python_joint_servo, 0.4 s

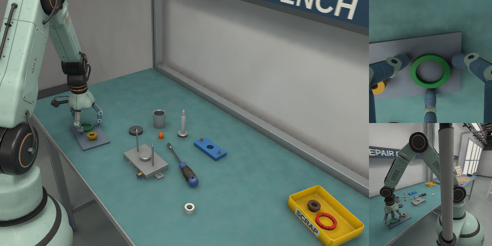R joints -43 28 116 -11 31 9, 303 305 883, 0 0 -100, 74 68 0, 65, tips 0 -41 146, 35 20 147, -35 20 147. Torso joints 278. Base. Camera -123 -710 1591, 57 61 -55, 74 -67 3
arm.servo_j([-0.756, 0.492, 2.020, -0.185, 0.539, 0.165])
arm.gripper.move(0.065)
arm.move_thumb(0.000, -0.041, 0.146)
arm.move_index(0.035, 0.020, 0.147)
arm.move_middle(-0.035, 0.020, 0.147)
torso.move(0.278)
base.move(0.000, 0.000, 0.000)

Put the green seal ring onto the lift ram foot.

arm.servo_j([-0.755, 0.498, 2.018, -0.186, 0.533, 0.166])
arm.gripper.move(0.054)
arm.move_thumb(0.000, -0.031, 0.146)
arm.move_index(0.031, 0.018, 0.146)
arm.move_middle(-0.031, 0.018, 0.146)
